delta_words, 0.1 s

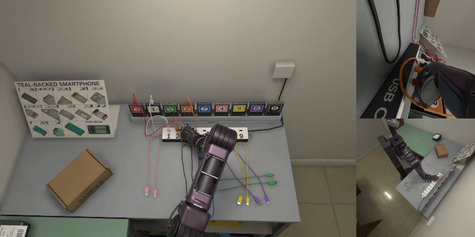R -51 1193 671, 3 49 87, -98 -15 12, 0, tips 10 35 88, 14 57 92, 6 38 53, -9 36 47, -19 35 43. Base. Camera 1240, -7 85 52, 100 8 0

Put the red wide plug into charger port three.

R right 2 down 10 near 1 tipnear 1 cw 2 tipright 1 close 1t510524480i509464472m500500501r500499500l500500501 B500500500
